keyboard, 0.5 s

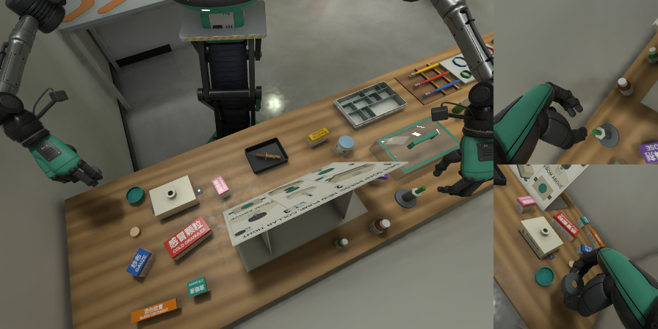R -455 544 264, -1 100 0, 73 1 -69, 34, tips 15 22 124, 24 71 125, 6 72 125, -10 43 56, -22 42 51. L 472 544 225, 2 100 1, -7 0 100, 26, tips 15 -26 125, 24 -67 126, 6 -67 125, -10 -40 66, -21 -39 59. Base. Camera 1517, -4 89 46, 100 4 0

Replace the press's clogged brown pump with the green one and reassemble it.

R> x15 L> d2 f36 q1 j1
